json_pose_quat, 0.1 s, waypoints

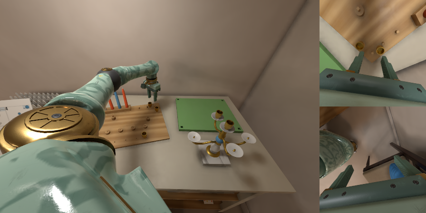R 304 -399 772, 0 0 -100, 58 -82 0, 110. L 492 592 908, -2 -1 -100, -10 99 -1, 47. Base. Head 50 41. Camera 117 65 1390, 48 58 -66, 77 -64 0
{"right": {"position": [0.304, -0.399, 0.772], "rotation": [0.000, 0.953, 0.304, 0.001], "gripper": 0.110}, "left": {"position": [0.492, 0.592, 0.908], "rotation": [0.008, 0.051, -0.999, 0.005], "gripper": 0.047}, "base": [0.000, 0.000, 0.000], "head": [0.874, 0.717]}

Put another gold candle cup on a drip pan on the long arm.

{"right": {"rotation": [0.002, 0.954, 0.300, 0.002]}, "left": {"position": [0.487, 0.618, 0.896], "rotation": [0.005, 0.077, -0.997, 0.002]}, "head": [0.870, 0.717]}
